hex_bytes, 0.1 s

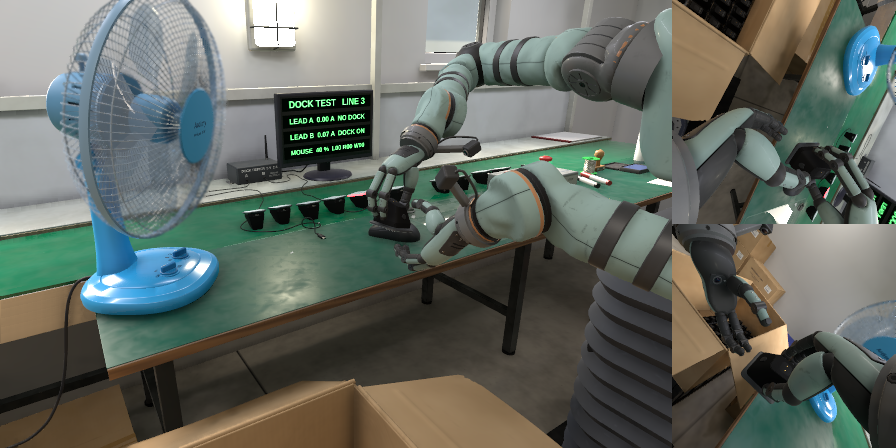R 85 221 678, -19 97 -17, -72 -25 -65, 31, tips 15 17 105, 19 60 105, 3 60 105. L 107 225 616, -37 -2 93, 29 -95 9, 58, tips 13 -4 104, 18 -75 105, 4 -75 105. Camera 1118, 0 33 94, 100 1 0

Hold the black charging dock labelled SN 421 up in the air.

800800800800800800CD18008008008008008008008008007FC7F58087F28187E8468800800800800800800800800800
